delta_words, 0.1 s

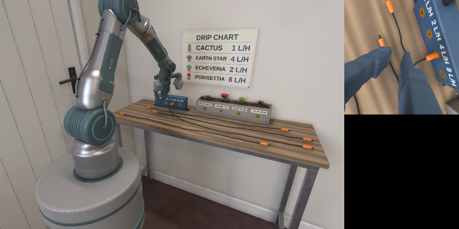R -65 344 1091, -14 90 42, 89 -7 45, 19. Base. Camera 432, 0 37 93, 100 1 0

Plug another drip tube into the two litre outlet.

R left 14 near 5 ccw 7 tipright 7 B500500500
